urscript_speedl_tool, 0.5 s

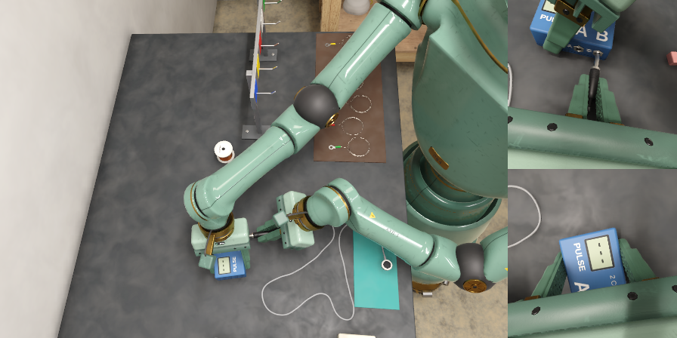R -146 909 185, 4 92 -39, -99 0 -11, 65. L -71 911 252, -73 68 -9, -12 0 99, 11. Camera 931, -9 91 41, 99 10 0

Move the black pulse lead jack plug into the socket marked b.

speedl(in_tool([0.000, -0.007, 0.000, 0.01, 0.01, 0.04]), a=5) # right
rq_move(139) # right
speedl(in_tool([0.026, 0.000, 0.028, 0.00, 0.00, 0.00]), a=5) # left
rq_move(255) # left
